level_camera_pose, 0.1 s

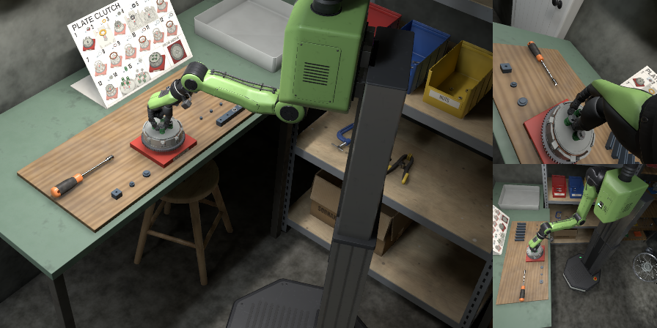R -207 1346 1582, 1 100 4, -98 0 22, 0, tips 5 37 125, 25 58 126, 6 45 76, -10 41 68. Base. Camera 2317, 3 69 73, 100 -4 0
R448837645501600504402500522000t500500500i500500500m500500500r500500500 B500500500

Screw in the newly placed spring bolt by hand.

R448837646t503502500i499499499m500500499r500500499
